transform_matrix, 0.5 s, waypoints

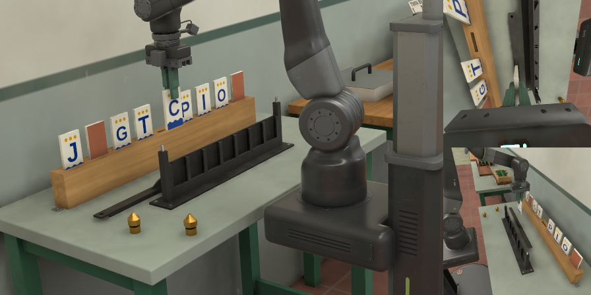R 486 43 232, 0 0 -100, -100 0 0, 7. Base. Camera -732 1320 671, 61 -73 -32, -78 -62 -7
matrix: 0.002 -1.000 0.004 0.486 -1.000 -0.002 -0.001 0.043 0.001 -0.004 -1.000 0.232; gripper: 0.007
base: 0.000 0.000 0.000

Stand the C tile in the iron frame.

matrix: -0.001 -1.000 0.001 0.418 -1.000 0.001 -0.004 0.117 0.004 -0.001 -1.000 0.207; gripper: 0.006
